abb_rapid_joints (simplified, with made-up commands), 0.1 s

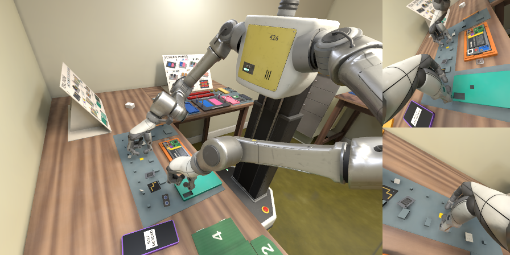R joints 29 25 -52 105 5 -80 73, 616 -74 28, 3 13 -99, 99 -12 1, 5, tips 17 35 123, 19 66 124, 7 47 80, -11 43 72. L joints 56 63 -88 119 47 -30 25, 547 161 54, 0 0 -100, -50 87 0, 1, tips 18 -38 122, 19 -64 124, 7 -47 80, -11 -44 71. Torso joints 735. Base. Camera 744 495 528, -45 -71 -54, -86 50 7
T_ROB_R: MoveAbsJ [29.2,25.1,-52.2,104.9,5.5,-79.6,72.7], v10, fine, tool0;
T_ROB_R: g_MoveTo 5.2;
T_ROB_R: Set_thumb [17.1,35.2,122.5];
T_ROB_R: Set_index [18.6,66.3,123.6];
T_ROB_R: Set_middle [7.1,46.8,80.2];
T_ROB_R: Set_ring [-10.7,43.4,71.7];
T_ROB_L: MoveAbsJ [56.3,63.3,-88.2,118.8,46.9,-29.9,24.9], v10, fine, tool0;
T_ROB_L: g_MoveTo 1.3;
T_ROB_L: Set_thumb [17.6,-37.9,122.1];
T_ROB_L: Set_index [18.9,-63.8,123.5];
T_ROB_L: Set_middle [7.1,-47.0,79.8];
T_ROB_L: Set_ring [-10.8,-43.6,71.1];
Set_torso [734.8];
Set_base [0.0,0.0,0.0];

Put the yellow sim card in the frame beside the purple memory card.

T_ROB_R: MoveAbsJ [29.1,24.7,-52.5,103.8,5.0,-78.8,72.8], v50, fine, tool0;
T_ROB_R: g_MoveTo 5.1;
T_ROB_R: Set_thumb [17.4,34.9,122.5];
T_ROB_R: Set_index [18.5,66.4,123.6];
T_ROB_R: Set_middle [6.9,47.1,79.4];
T_ROB_R: Set_ring [-10.8,43.5,71.1];
T_ROB_L: Set_thumb [17.4,-37.7,122.8];
T_ROB_L: Set_index [18.1,-63.3,123.7];
T_ROB_L: Set_middle [7.1,-47.2,80.0];
T_ROB_L: Set_ring [-10.9,-43.5,71.2];
Set_base [-0.1,0.1,0.0];
